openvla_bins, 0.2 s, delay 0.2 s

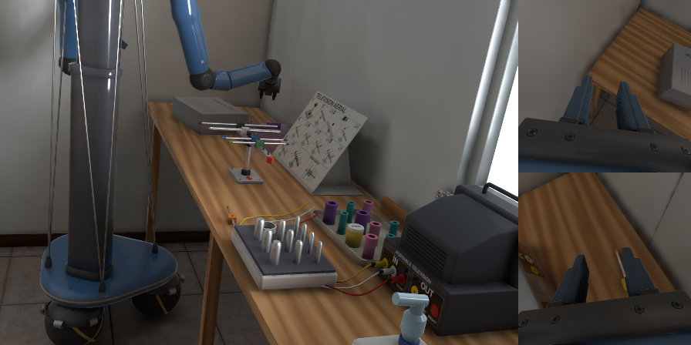R 38 -348 2519, -7 38 92, 99 12 3, 46. L -632 -588 2568, 54 44 72, 66 31 -68, 34. Base. Camera 610, 12 -94 -31

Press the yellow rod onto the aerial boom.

133 149 129 135 120 126 124 128 128 128 128 128 128 92 128 128 128
